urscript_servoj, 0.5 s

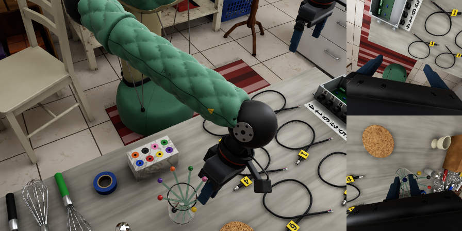R joints 100 38 -112 50 85 -90 7, 1013 -571 133, -6 -37 -93, 9 -93 36, 24. L joints 94 22 -84 85 92 -98 64, 851 -18 215, 0 0 -100, 0 -100 0, 110. Torso joints 569. Camera 1211 -830 739, -52 42 -74, 63 78 0
servoj([1.7435, 0.6546, -1.9499, 0.8740, 1.4906, -1.5717, 0.1245]) # right
rq_move(200) # right
servoj([1.6378, 0.3833, -1.4627, 1.4862, 1.6135, -1.7039, 1.1090]) # left
rq_move(0) # left
set_torso([0.569])

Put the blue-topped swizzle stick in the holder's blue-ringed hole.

servoj([1.7391, 0.6561, -1.9483, 0.8720, 1.4879, -1.5659, 0.1229]) # right
rq_move(255) # right
servoj([1.6377, 0.3821, -1.4630, 1.4848, 1.6135, -1.7041, 1.1090]) # left
